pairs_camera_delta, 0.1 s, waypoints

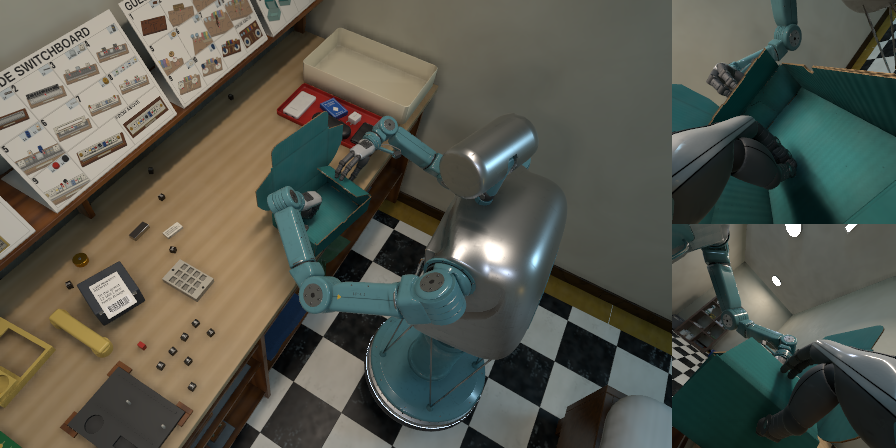R 32 -147 1489, -52 83 19, -39 -3 -92, 71, tips 15 4 124, 21 90 125, 4 91 125. L -86 -28 1488, -12 46 88, -66 63 -41, 0, tips 15 -43 123, 21 -49 125, 7 -47 124. Base. Camera 2017, 8 -58 -81

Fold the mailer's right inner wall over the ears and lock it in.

R: position x=-4 y=+6 z=+7 rotation rx=-3.0 ry=-1.8 rz=-1.4 grip=+8 thumb thumb_x=+0 thumb_y=-3 thumb_z=+0 index index_x=+0 index_y=+4 index_z=+0 middle middle_x=-1 middle_y=+6 middle_z=+0 | L: position x=+0 y=+6 z=+9 rotation rx=-0.4 ry=+0.3 rz=-0.1 thumb thumb_x=+5 thumb_y=-32 thumb_z=-18 index index_x=-2 index_y=+21 index_z=-12 middle middle_x=-2 middle_y=+8 middle_z=-5 | base forward=+0 left=+0 turn_left=+0.0
